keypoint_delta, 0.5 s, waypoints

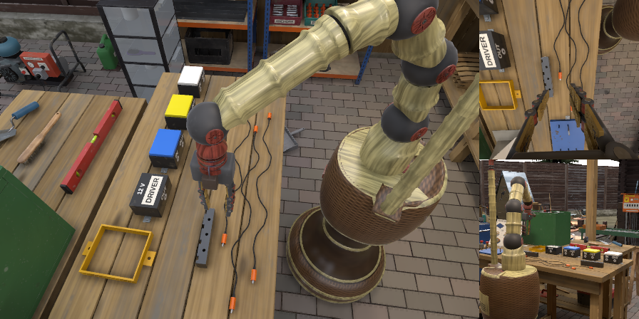R -73 677 369, -2 100 -8, 99 0 -14, 46. Base. Camera 1776, -2 80 60, 100 2 0

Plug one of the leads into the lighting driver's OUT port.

R500627500
